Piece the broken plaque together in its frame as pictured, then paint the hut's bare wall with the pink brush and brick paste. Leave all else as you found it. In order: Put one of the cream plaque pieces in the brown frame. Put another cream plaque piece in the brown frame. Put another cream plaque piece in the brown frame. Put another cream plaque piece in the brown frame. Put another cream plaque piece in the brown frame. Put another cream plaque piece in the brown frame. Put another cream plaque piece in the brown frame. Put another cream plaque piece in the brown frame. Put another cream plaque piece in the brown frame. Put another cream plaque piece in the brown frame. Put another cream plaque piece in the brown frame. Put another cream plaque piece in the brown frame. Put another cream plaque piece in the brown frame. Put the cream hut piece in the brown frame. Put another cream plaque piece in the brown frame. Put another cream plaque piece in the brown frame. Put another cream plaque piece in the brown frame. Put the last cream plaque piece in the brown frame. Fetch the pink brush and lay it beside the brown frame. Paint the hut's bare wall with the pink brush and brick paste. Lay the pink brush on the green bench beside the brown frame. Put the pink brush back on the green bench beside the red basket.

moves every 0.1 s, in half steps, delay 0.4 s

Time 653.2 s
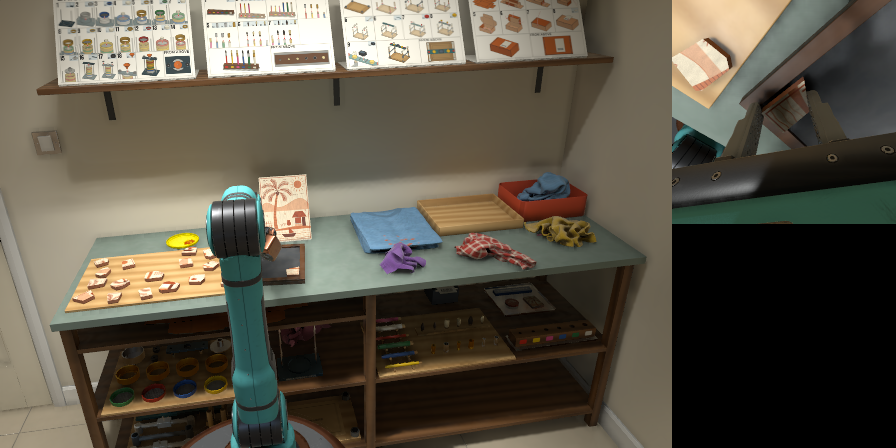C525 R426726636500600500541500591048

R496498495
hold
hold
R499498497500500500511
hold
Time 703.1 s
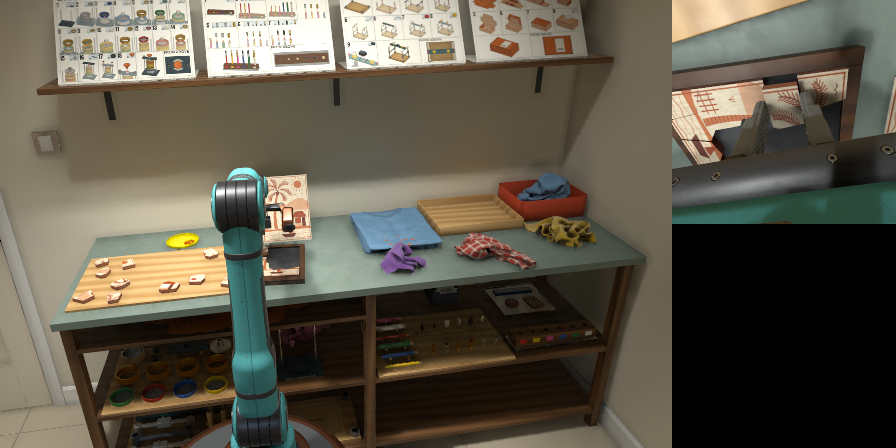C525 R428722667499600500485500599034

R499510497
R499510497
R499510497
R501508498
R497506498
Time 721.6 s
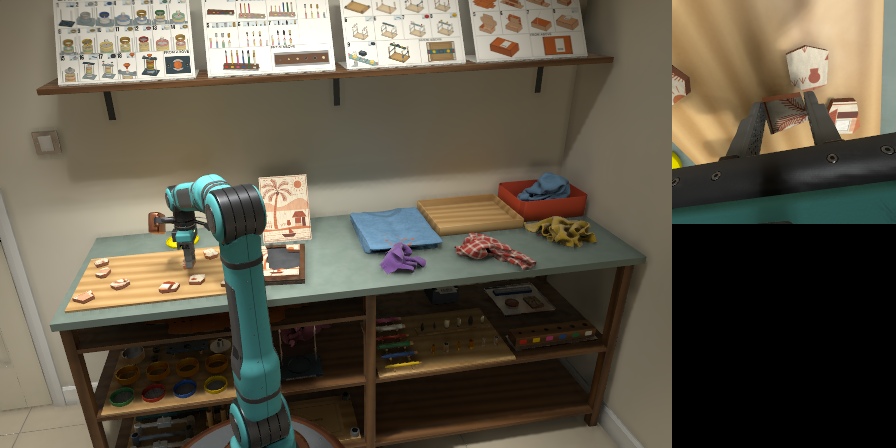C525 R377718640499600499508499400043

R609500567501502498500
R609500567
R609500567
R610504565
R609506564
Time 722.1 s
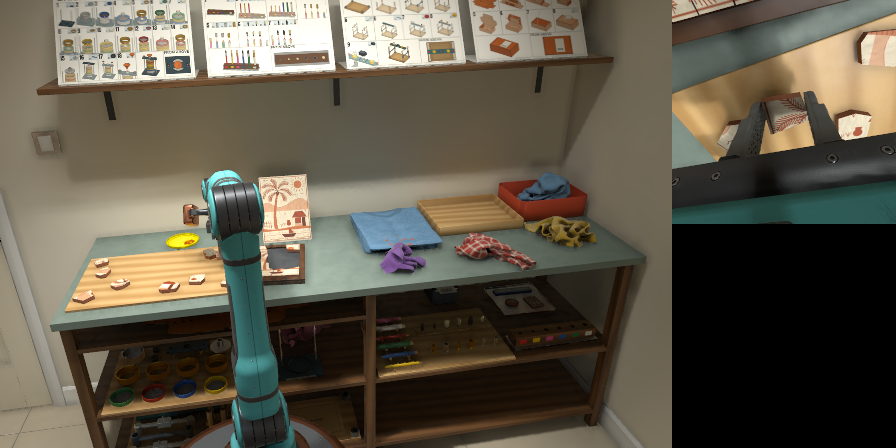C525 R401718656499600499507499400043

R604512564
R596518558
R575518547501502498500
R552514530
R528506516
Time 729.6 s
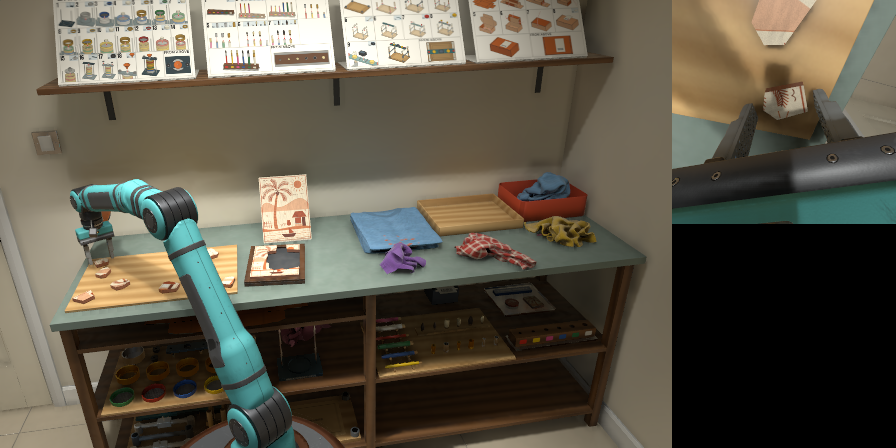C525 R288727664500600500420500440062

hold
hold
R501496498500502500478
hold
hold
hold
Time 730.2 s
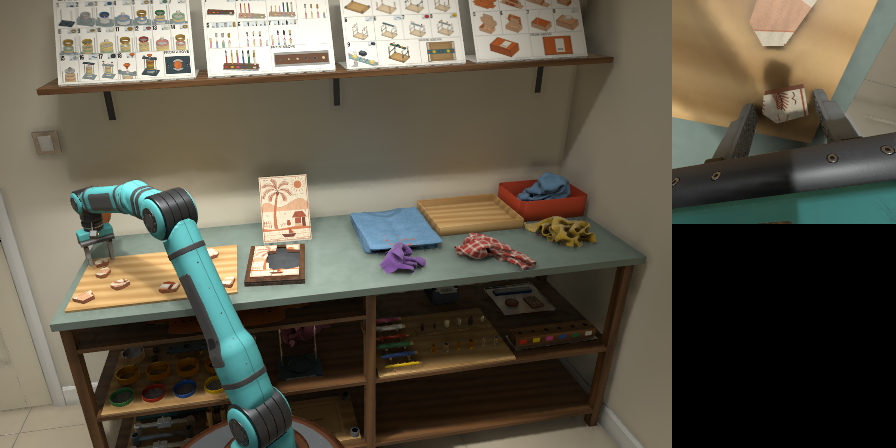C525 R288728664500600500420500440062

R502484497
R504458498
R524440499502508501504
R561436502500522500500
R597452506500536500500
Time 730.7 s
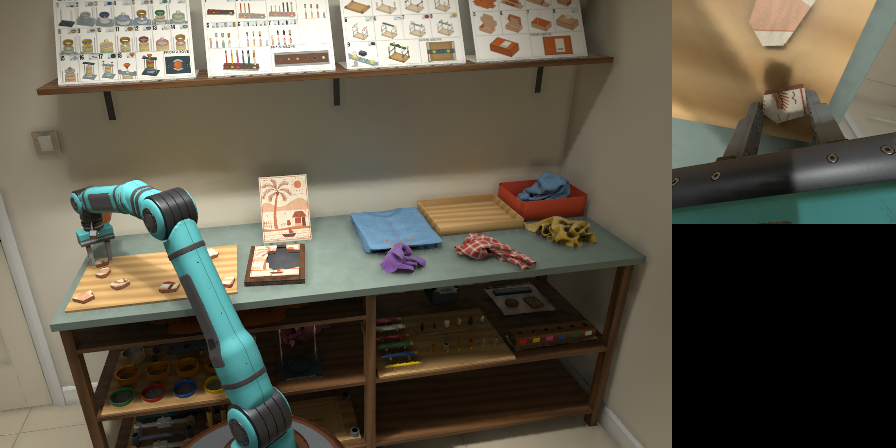C525 R288728664500600500420500440046

R620474507500546500500
R630490509500550500500
R633498508500552500500
R633498508501552498500
R633498508501552498500
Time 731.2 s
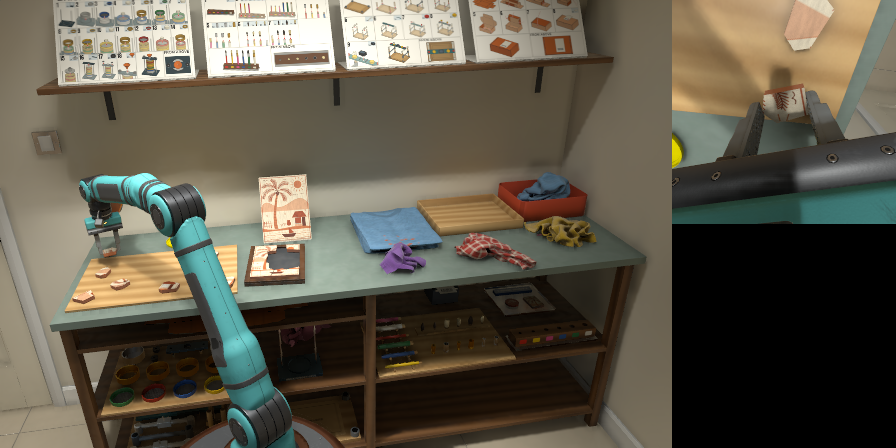C525 R300718665500600500412500453046

R635498509501552498500
R635498509501552498500
R635498509499552497500
R633498508499552497500
R633498508501552498500
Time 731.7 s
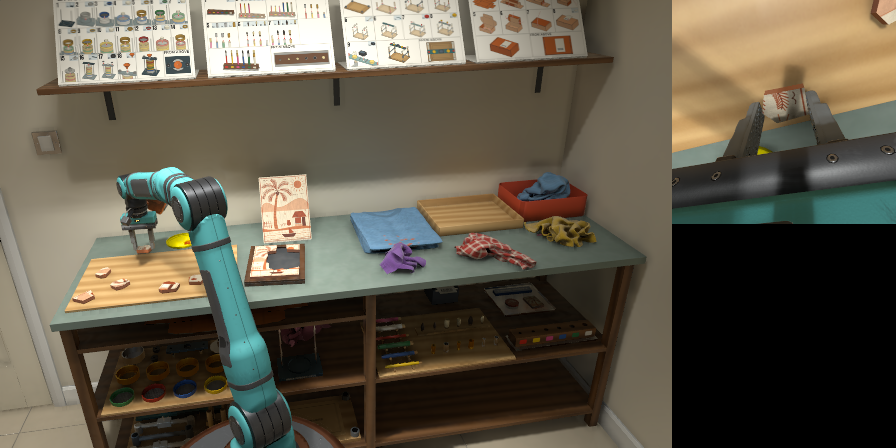C525 R329717668499600500400499492046

R633498508501552498500
R635498509501552498500
R635498509498552499500
R635498509498552499500
R635498509499552497500
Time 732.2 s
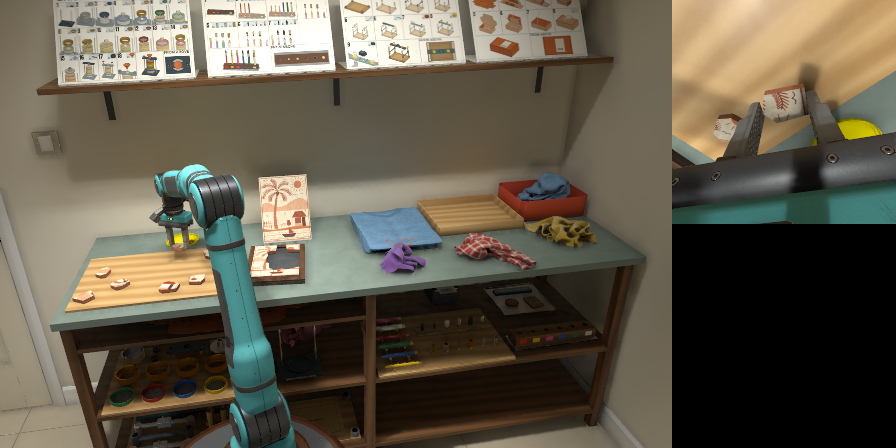C525 R359718671499600500406499533046

R635498509501552498500
R635498509501552498500
R635498509501552498500
R635498509499552497500
R634500511499552497500
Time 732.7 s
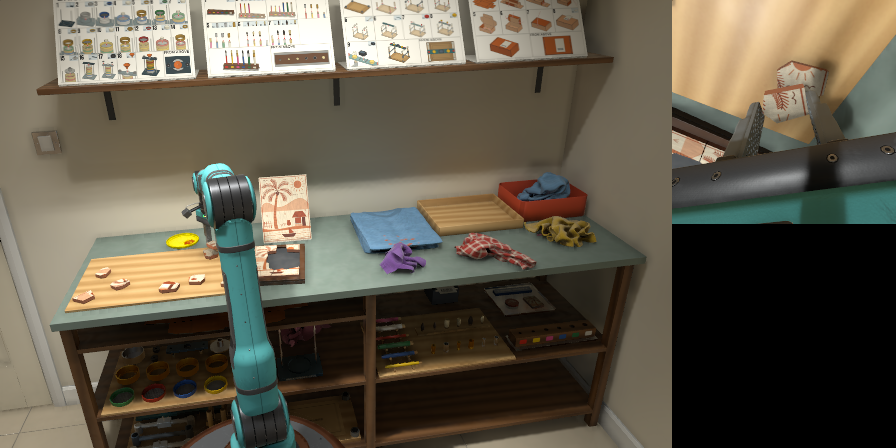C525 R389718674499600500427500568046

R634502511499552497500
R632508510501550498500
R629514508501550498500
R610516507499542497500
R582516506499532497500
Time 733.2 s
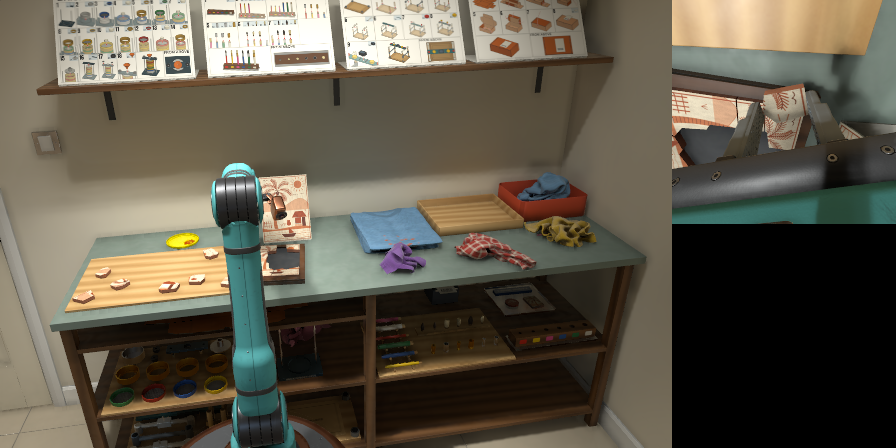C525 R419719677499600500460500592046

R548510503499518497500
R523504501
hold
hold
hold
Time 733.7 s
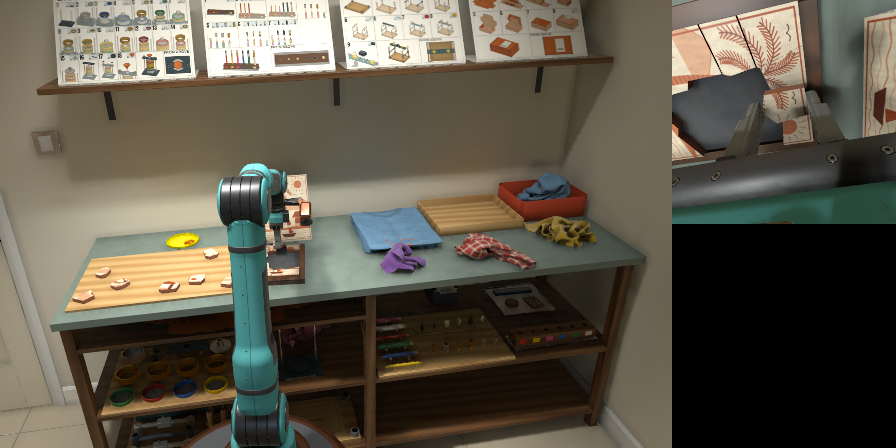C525 R444722679500600500492500600046

hold
R499500497
R499502497502502501500
R501506498
R501506498
R501508498
R499508497
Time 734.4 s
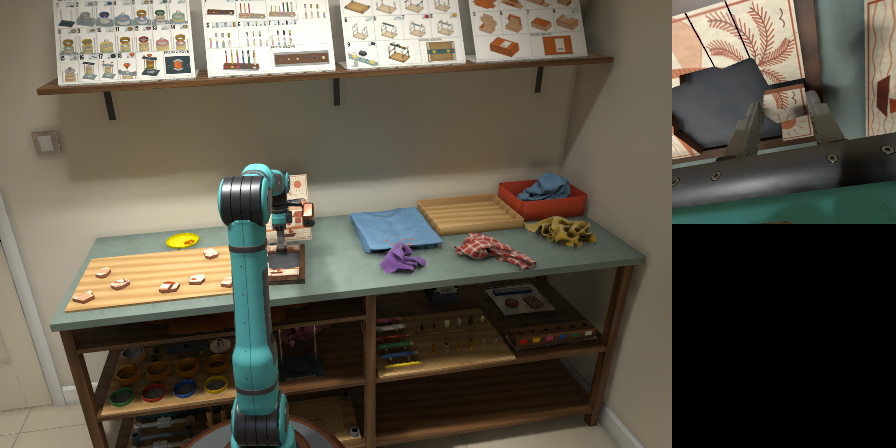C525 R445723679500600500494500600046

R499510497
R499510497
R501510498
R501508498
R502504501
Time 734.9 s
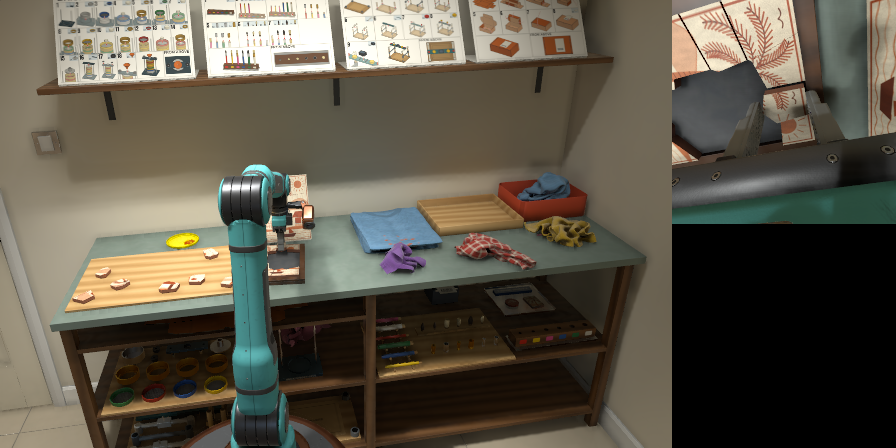C525 R445725679500600500495500600046

R502500504
hold
R501498503
hold
hold
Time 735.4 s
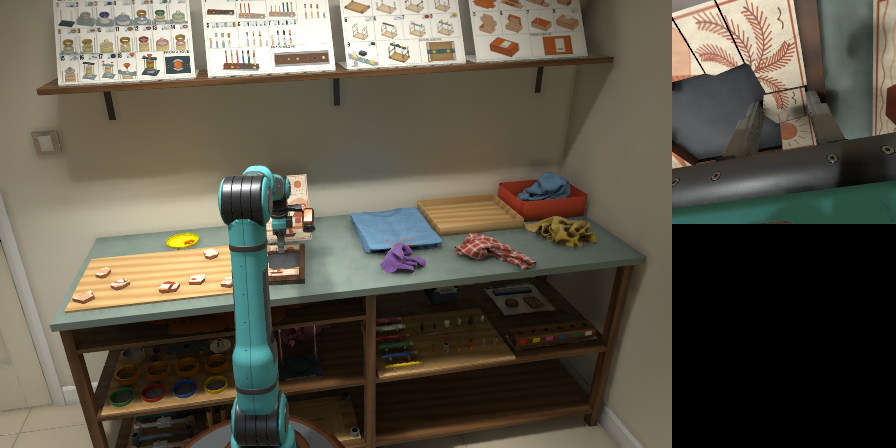C525 R445727679500600500495500600046

R501498498500500500528
hold
hold
hold
R498484496500496500500
R494462494500490500500
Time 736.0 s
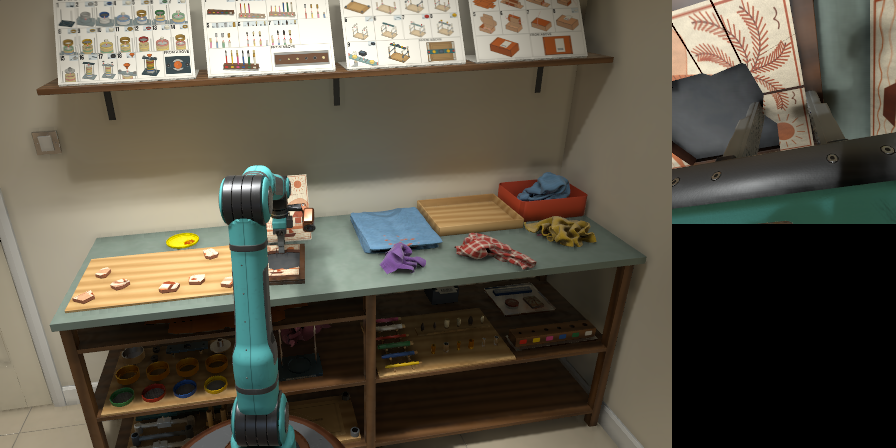C525 R445727680500600500494500600063

R480448487500464500500
R459450475500426500500
R441466466502394501500
R431482462502378501500
R433492461502376501500
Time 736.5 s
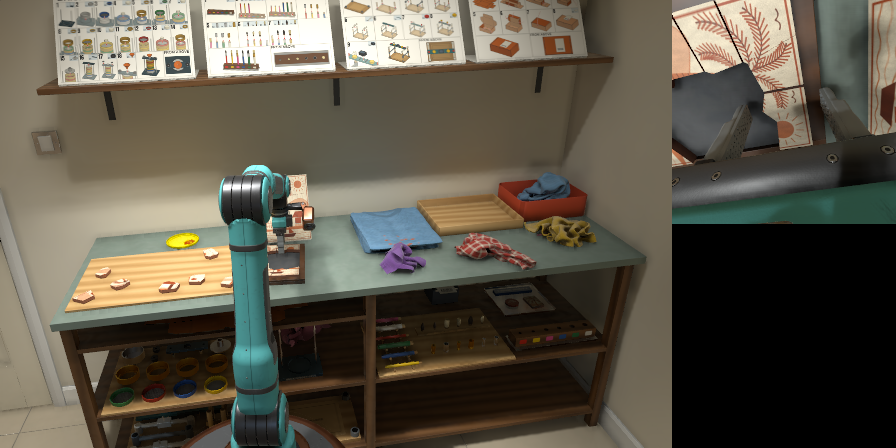C525 R445725680500600500492500600074

R431496459500374500500
R431498462500374500500
R430498464500374500500
R430498471501374503500
R428498482501374503500
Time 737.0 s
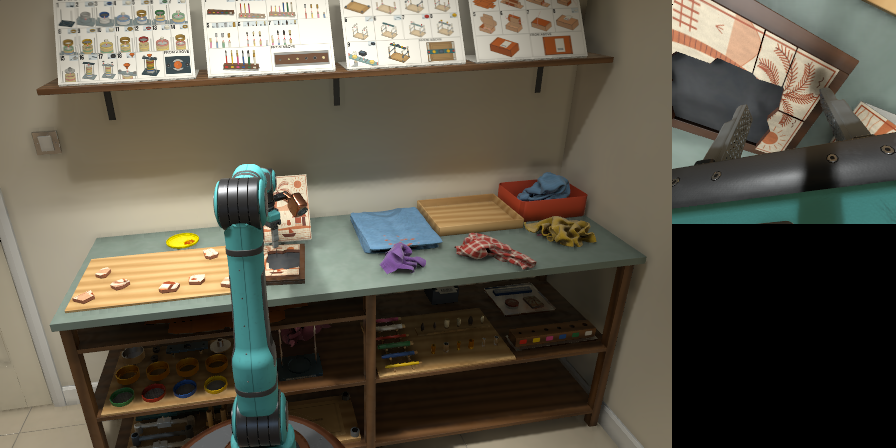C525 R433719673500600500426500567074

R427498495499374502500
R424498507500374500500
R421498518499374502500
R421500525501376503500
R421500529501376503500
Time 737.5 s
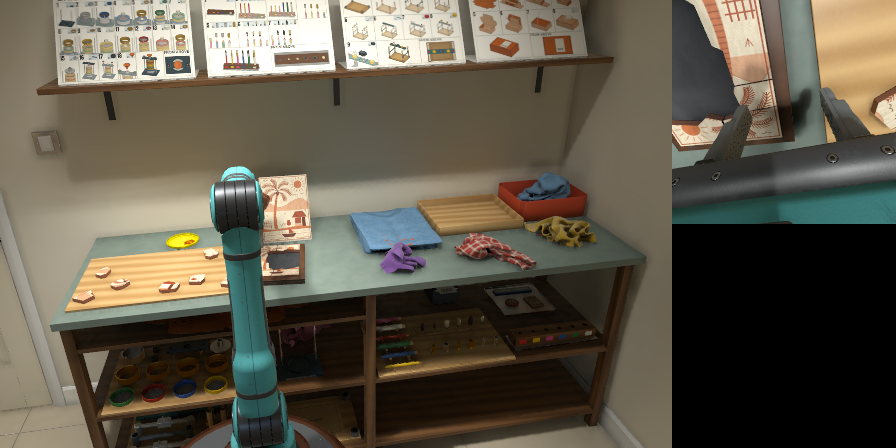C525 R415719666500600500406500465074

R420502531501374503500
R421504532499376502500
R425508530499380502500
R436508525500398500500
R452508519500424500500
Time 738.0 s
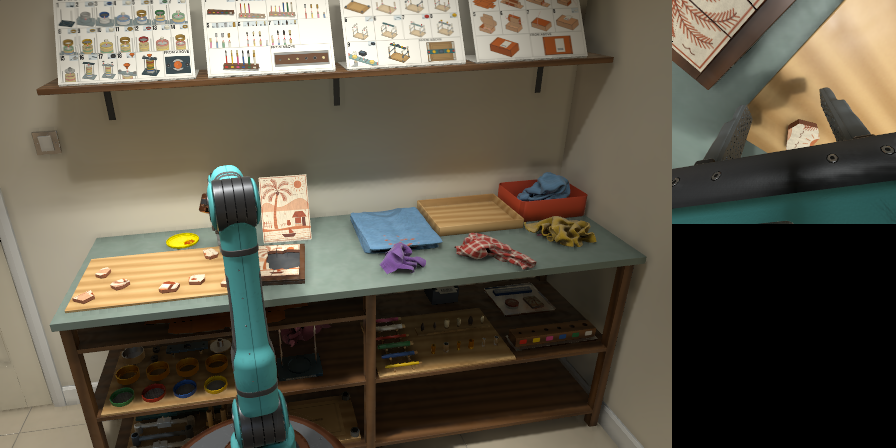C525 R399719670501600500469500405074

R472502510500454500500
R488500504
R496498499501494503500
hold
hold
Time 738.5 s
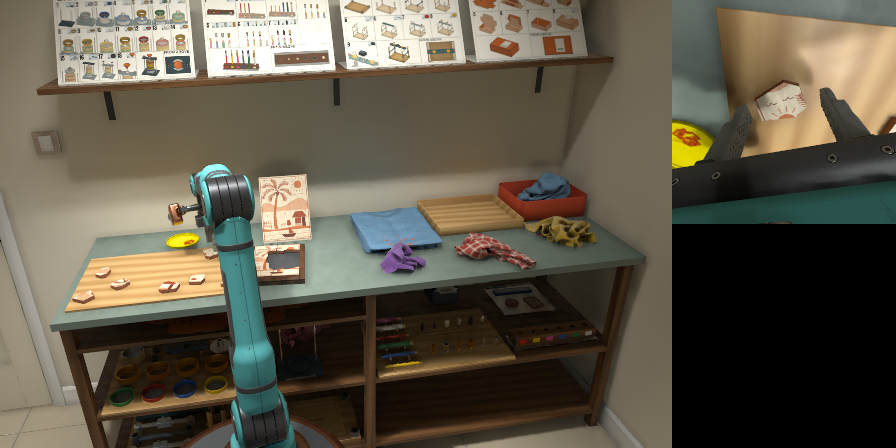C525 R384721676501600500552500414074

hold
R502514497
R502530497
R501538498
R501530498
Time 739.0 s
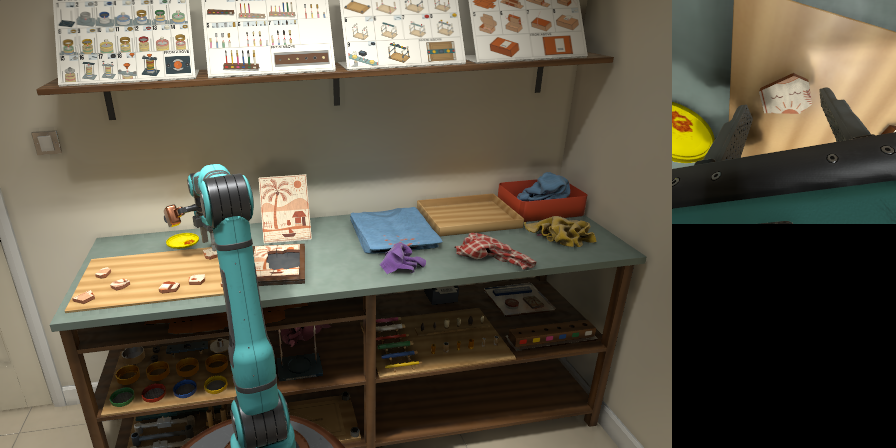C525 R382721677500600500559500420074

R501516498
hold
hold
hold
R499496497500500500478
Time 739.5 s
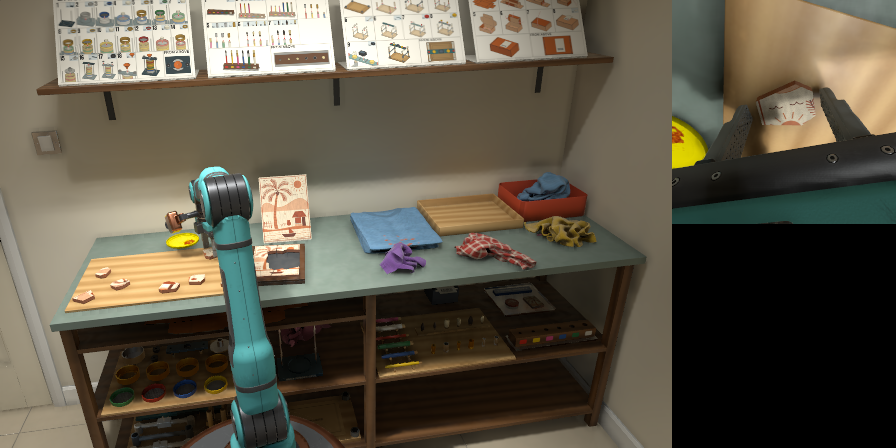C525 R382728677500600500559500419074

hold
hold
R501498498
R501494498
R502472497
R509448497500508500504
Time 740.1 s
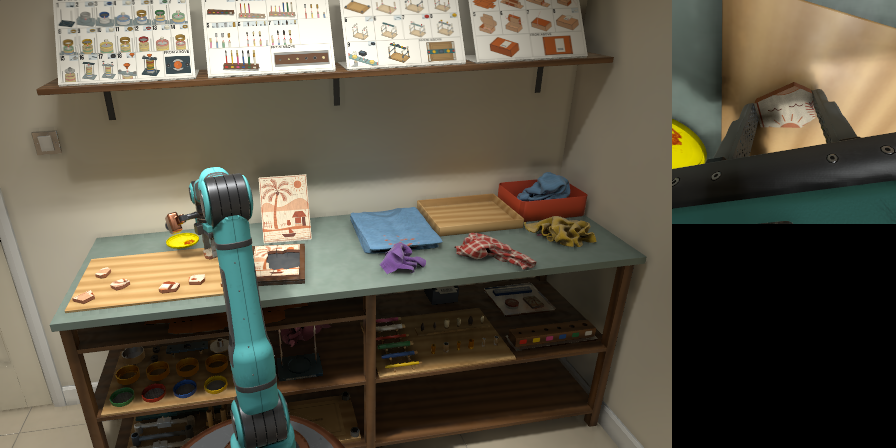C525 R382728677500600500559500419060

R540438493500534500500
R579444489500562500500
R610466486500588500500
R624482483500600500500
R629496482499606497500
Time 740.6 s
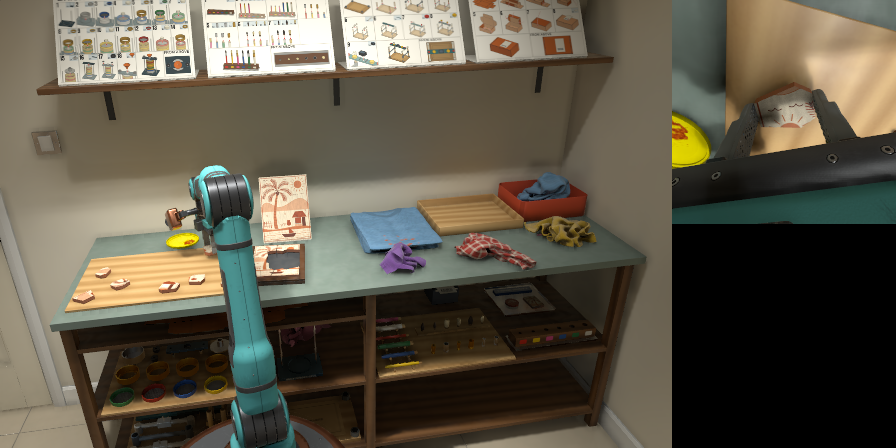C525 R383723677500600500557500418060

R632500481499606497500
R634500482499608497500
R634502482501608498500
R634502482501608498500
R632506481499606497500
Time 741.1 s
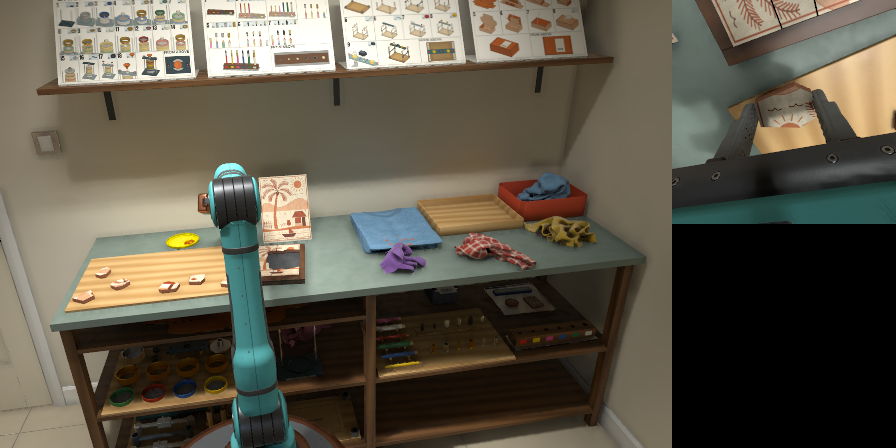C525 R408718675499600499489499401060

R627512481499602497500
R619518482499596497500
R594518488501576496500
R566514491499552497500
R535508494499526497500
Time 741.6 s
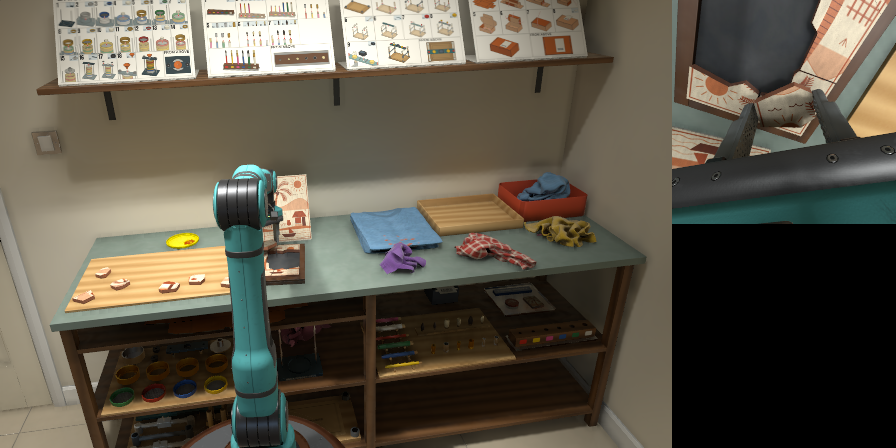C525 R440719671499600499414498449060

R514502497501510498500
hold
hold
hold
R499498497
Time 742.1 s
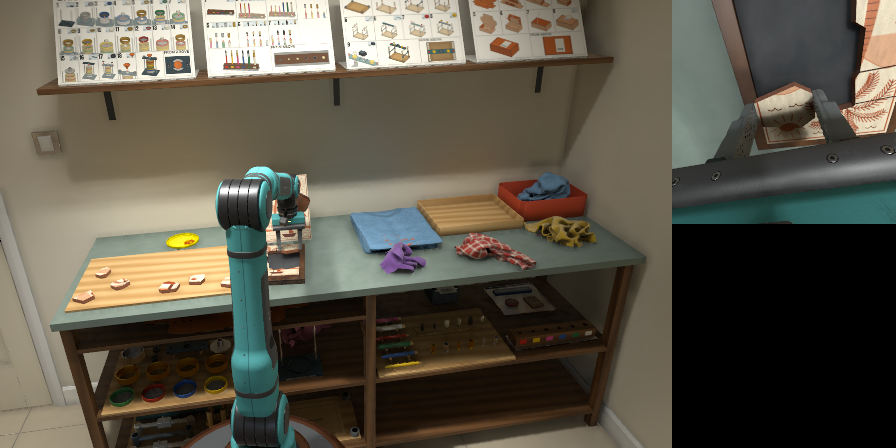C525 R454723669500600499401499485060

R499500497
R499502497
R501506498
R501508498
R501510498
R499508497
R501508496
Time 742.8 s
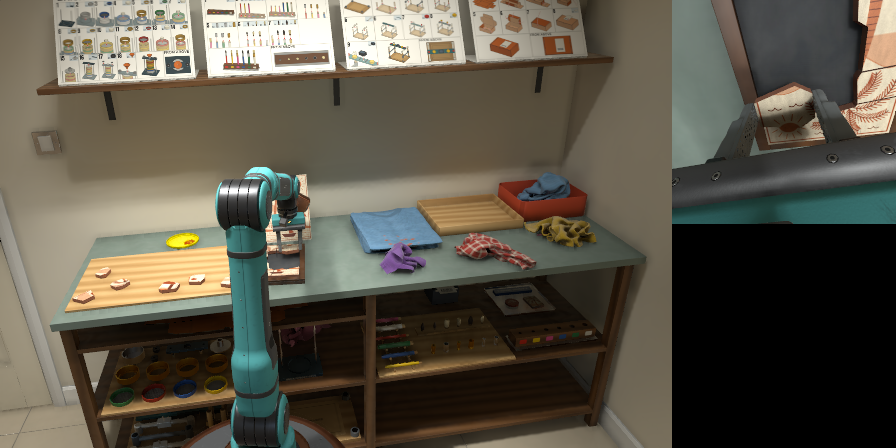C525 R454723670500600500401500485060

R499508497
R501510498
R502506501
R505502503
R504498505
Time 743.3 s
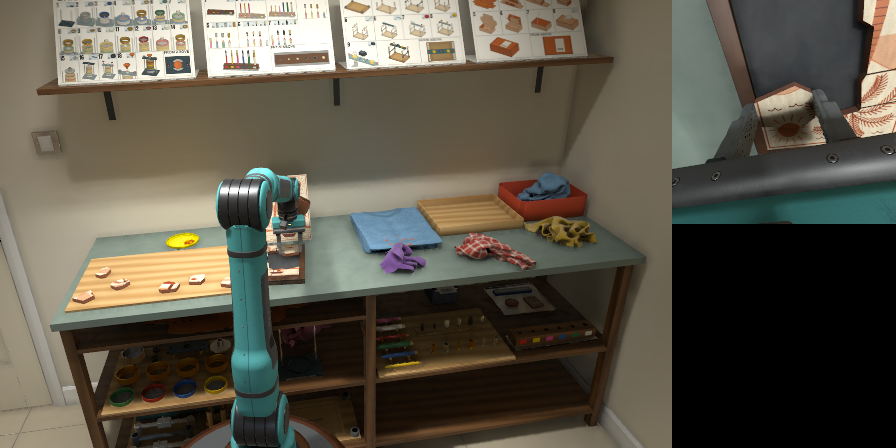C525 R454726670500600500401500485060

hold
hold
hold
R501498498500500500511
hold
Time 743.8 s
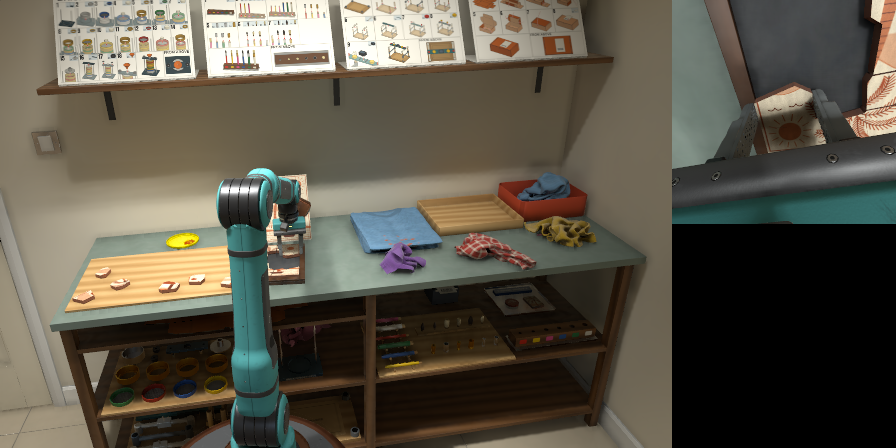C525 R454727670500600500401500485060

hold
hold
R498484496
R493462496502498501500
R473448487502488501500
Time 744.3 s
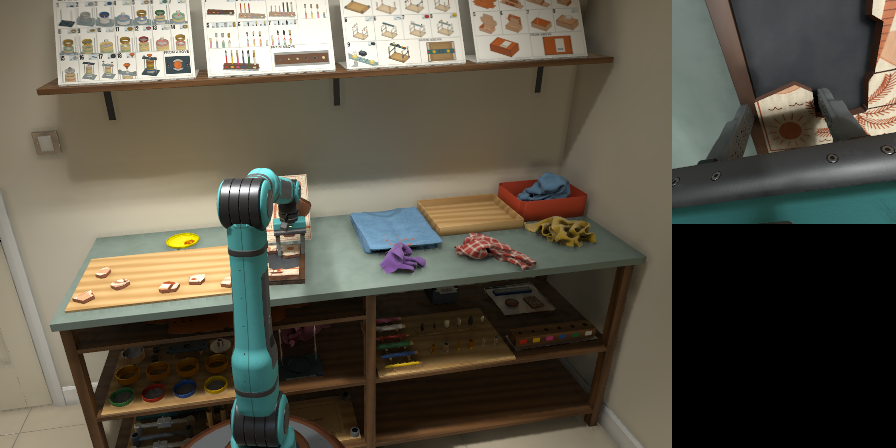C525 R454727670500600499401500485071

R437452473500472500500
R404468461500458500500
R385484453500452500500
R380492450500450500500
R377496450500448500500
R377498450499448502500
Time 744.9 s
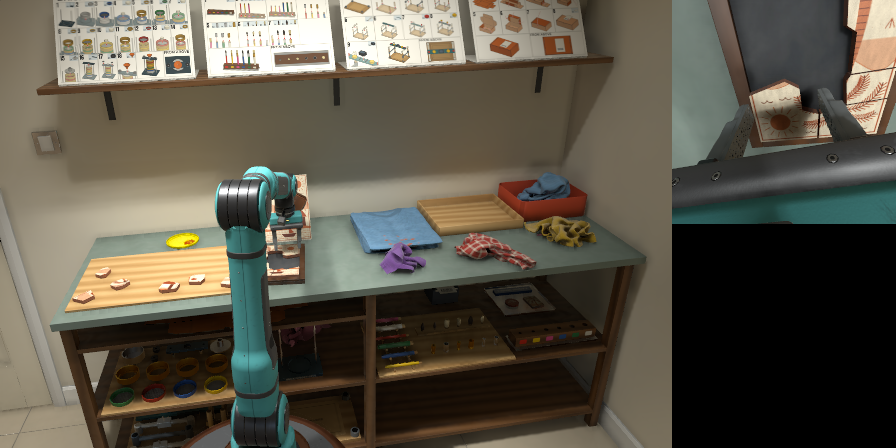C525 R450720669500600500402500478071

R377500450499448502500
R380500450499448502500
R379498452501448503500
R378498449501448503500
R378498449499448502500
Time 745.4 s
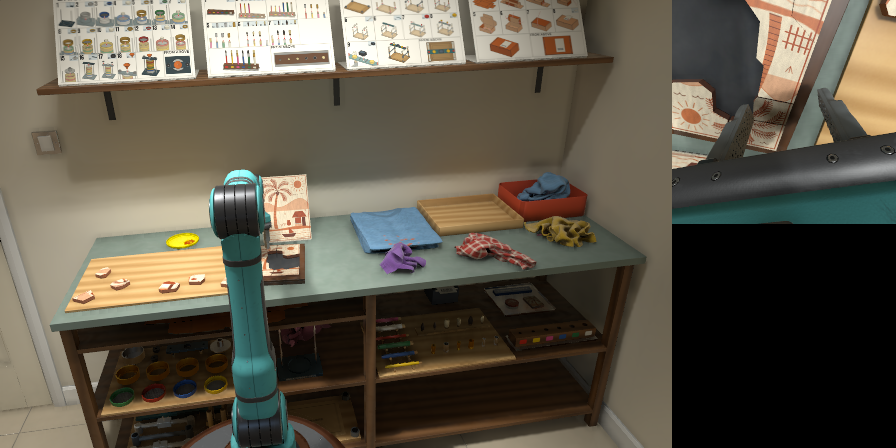C525 R423718658501600500418501443071

R378498449499448502500
R377498450499450502500
R377498450499450502500
R377498450499448502500
R377500450498448503500
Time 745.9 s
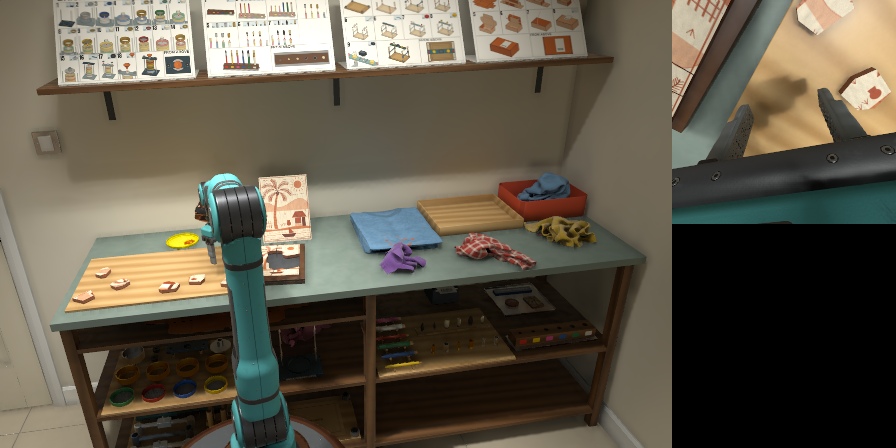C525 R396719647501600501448501415071

R377500450498448503500
R377498450499448502500
R377498450499448502500
R377498450499448502500
R377498450499448502500
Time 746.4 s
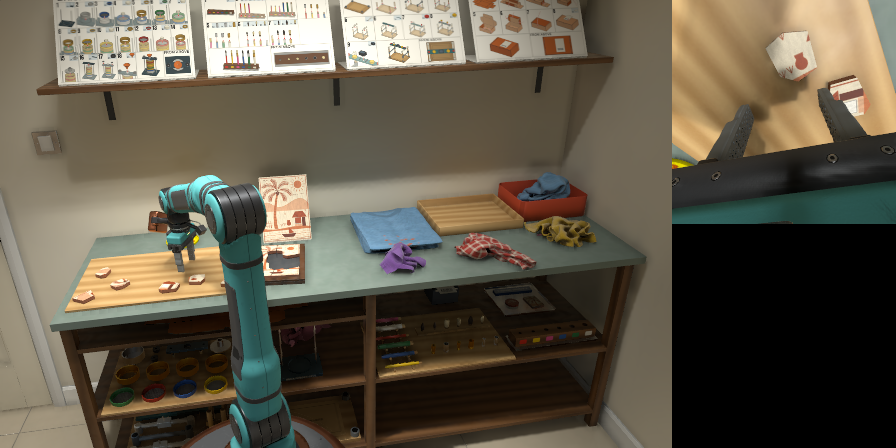C525 R369719636501600500485501401071

R377498450499448502500
R377500450499450502500
R377500450499450502500
R377502450499448502500
R379504452499448502500
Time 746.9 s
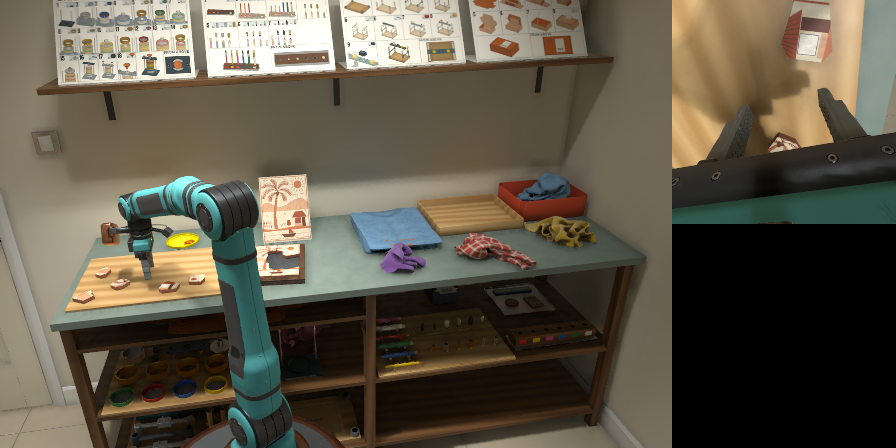C525 R341718625501600500526500403071

R383508452499450502500
R400510459499458502500
R427510469499470502500
R454506482499482502500
hold
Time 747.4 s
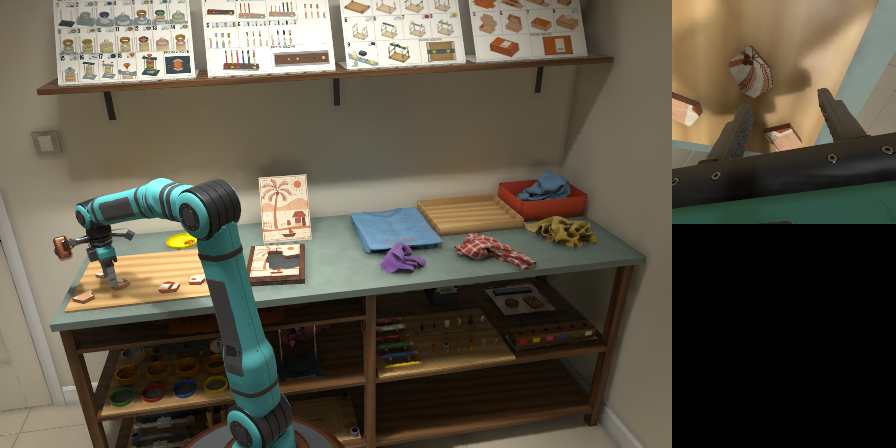C525 R314719614501600500562500421071

hold
hold
hold
R499514497502500501485
R499530497
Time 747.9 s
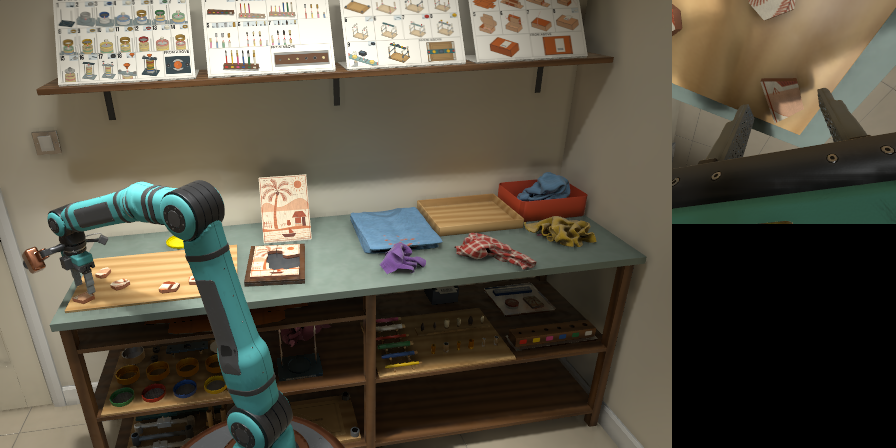C525 R299721608501600500577499437071

R499538497
R502532497
R502518497
hold
hold
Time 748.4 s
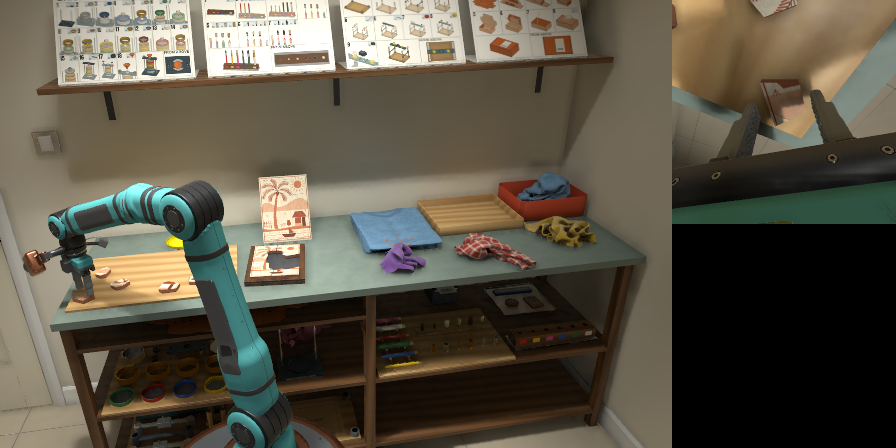C525 R298726608500600500577500437056

hold
R501498498500500500479
hold
hold
hold
R499494497
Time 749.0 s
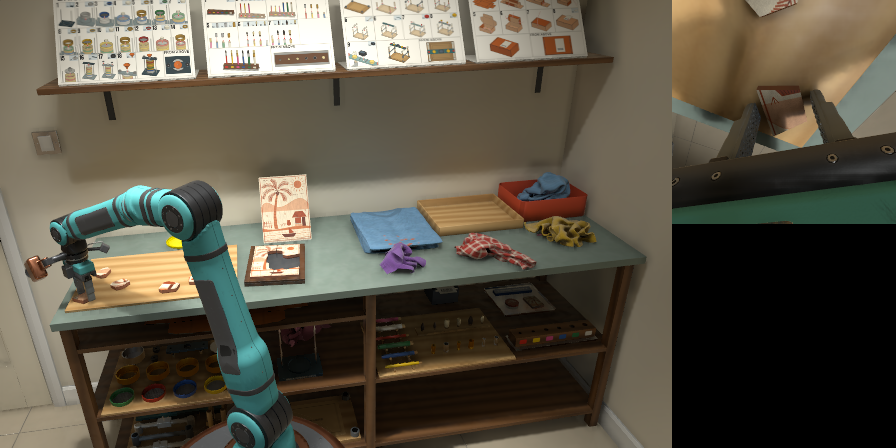C525 R299728608500600500577500437056

R501472498500500500493
R507450500500504500504
R539438509500516500500
R572442521500532500500
R605462530500544500500
R618482535500550500500
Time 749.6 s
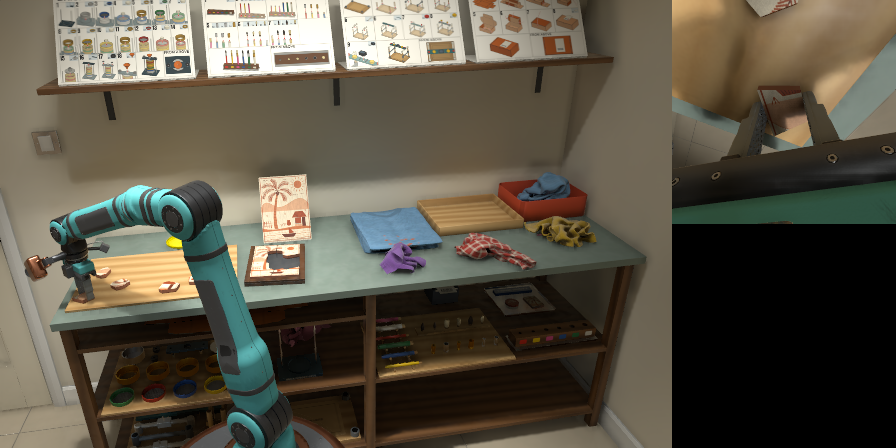C525 R299726608500600500577500437041

R625496536501552498500
R625498536501554498500
R625498536501554498500
R626500537501554498500
R626500537501554498500
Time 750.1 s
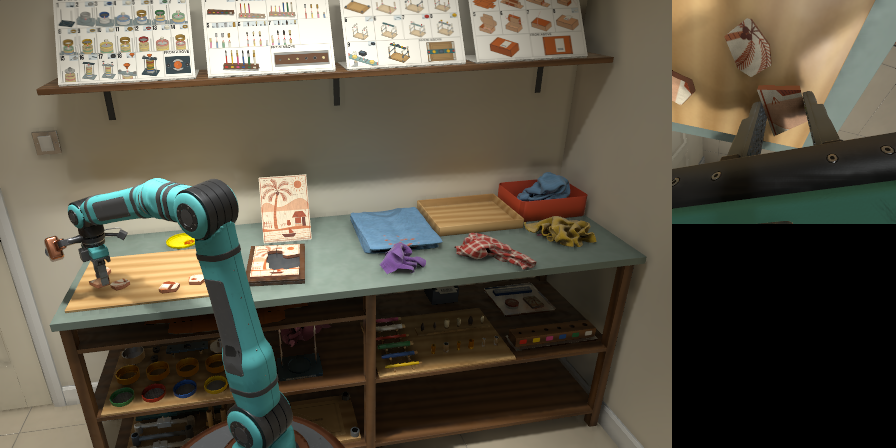C525 R315717613499600499560500420041

R626498537501554498500
R627498536501554498500
R627498536501554498500
R626500537501554498500
R626500537501554498500
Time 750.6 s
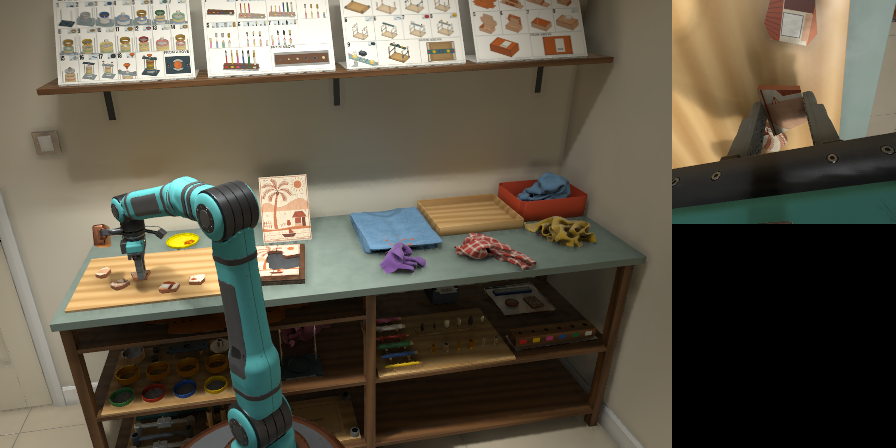C525 R343718622499600499522499402041

R628500538502554497500
R628498538502554497500
R628498538502554497500
R626500537501554498500
R626498537501554498500
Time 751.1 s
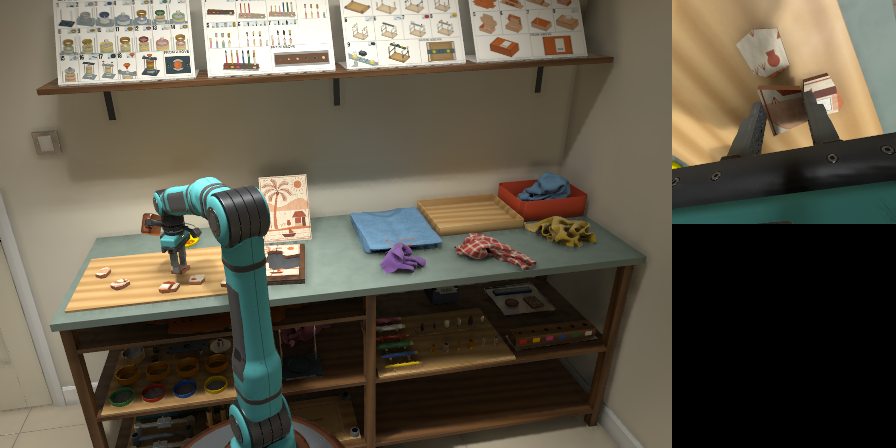C525 R371718631499600499479499402041

R626498537501554498500
R628498538499554497500
R628500538499554497500
R628500538501554496500
R627498536502554497500
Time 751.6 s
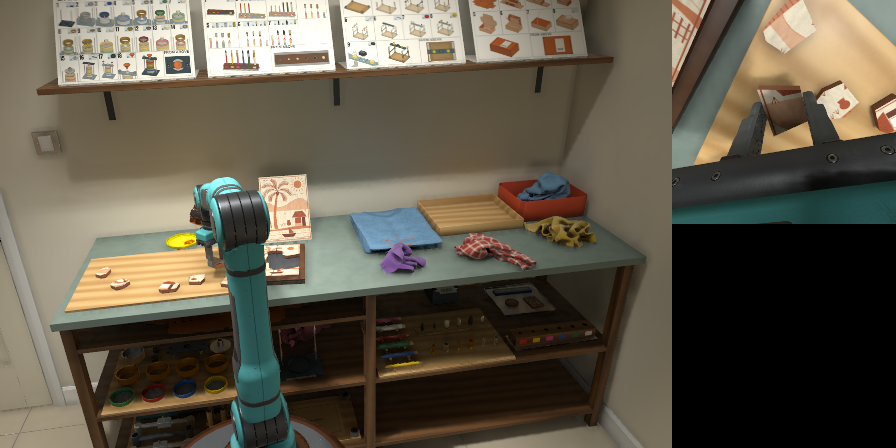C525 R399718640499600500440499420041

R627500536502554497500
R626504537501554498500
R623512538499552497500
R614518534499548497500
R590518528499536497500
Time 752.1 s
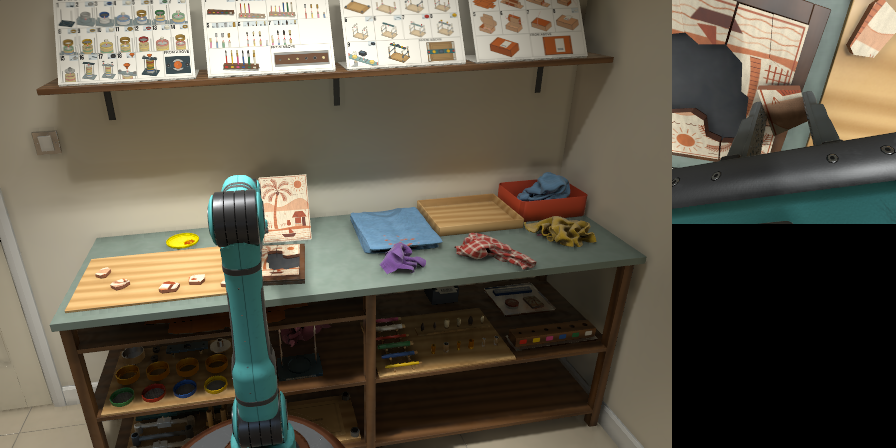C525 R427718649499600499412499452041

R563514517501526498500
R532506509
hold
R503500499
hold
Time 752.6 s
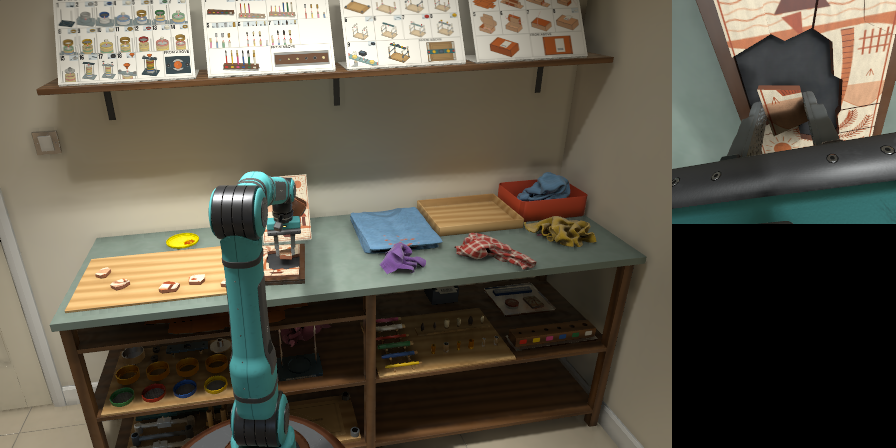C525 R453721658499600499401499488041

hold
hold
R499500497
R499502497
R499506497
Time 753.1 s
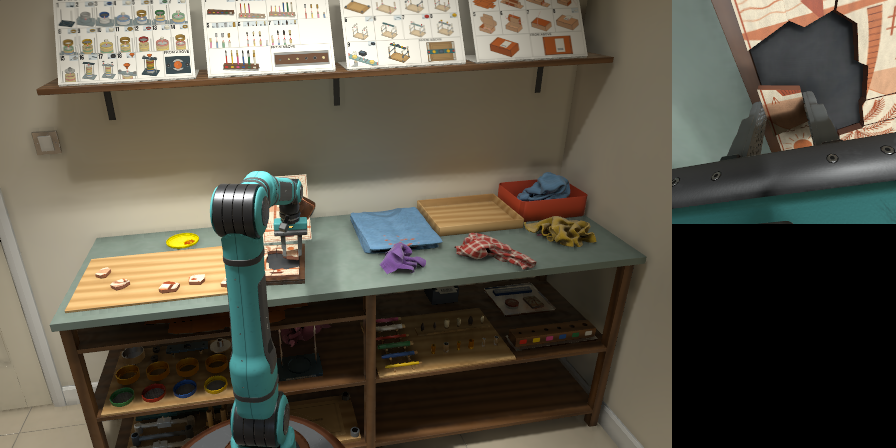C525 R457723659500600500400500494041

R501506498
R501508498
R501508498
R499510497
R499508497
R499508497
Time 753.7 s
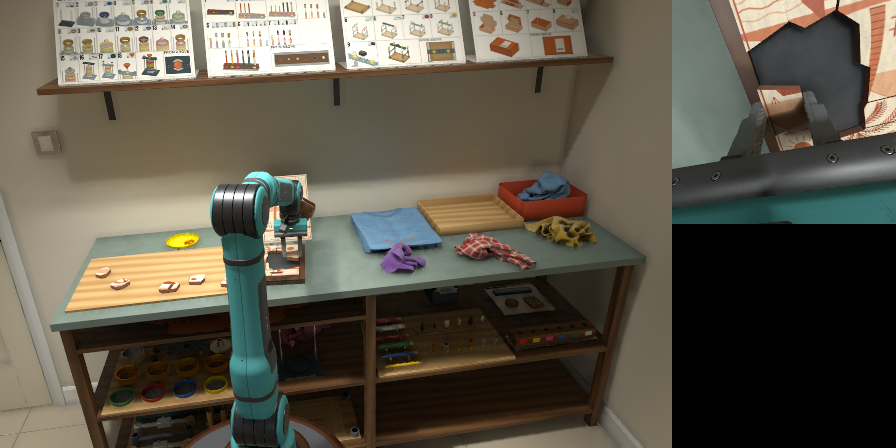C525 R457724659500600500400500494041

R501508498
R504506501
R505502503
hold
hold
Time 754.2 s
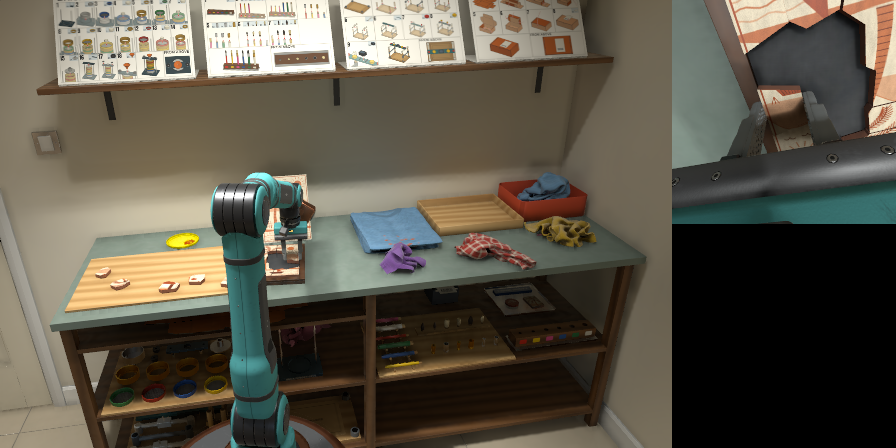C525 R457726659500600500400500494041

hold
R501498498500500500529
hold
hold
hold
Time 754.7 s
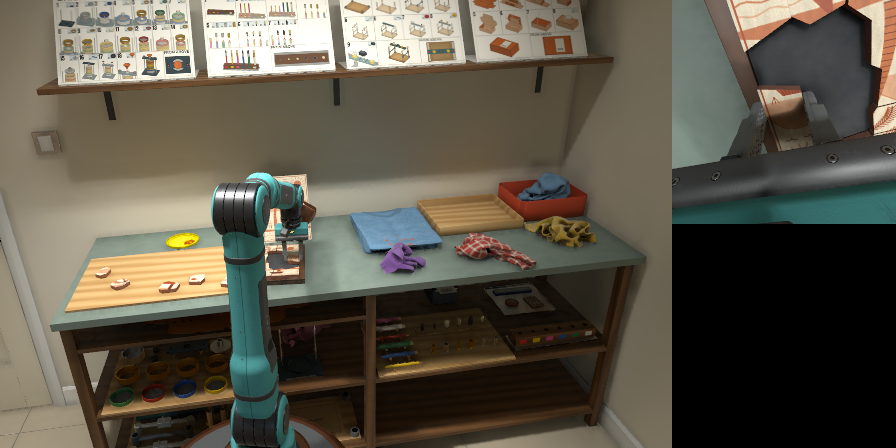C525 R457727659500600500400500494041

R499494497
R498474496
R490454493
R459448483500502500500
R424458470500504500500
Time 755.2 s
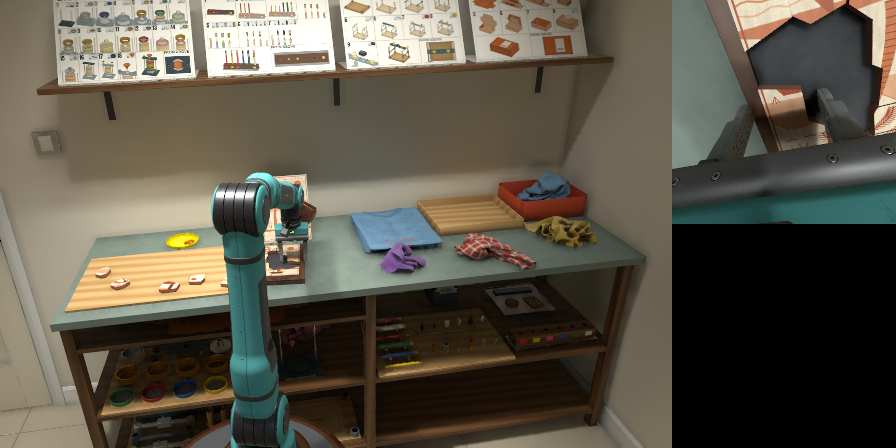C525 R457727659500600500400500494070

R396476458500506500500
R386488454500506500500
R383496452500506500500
R383498452500506500500
R381498451
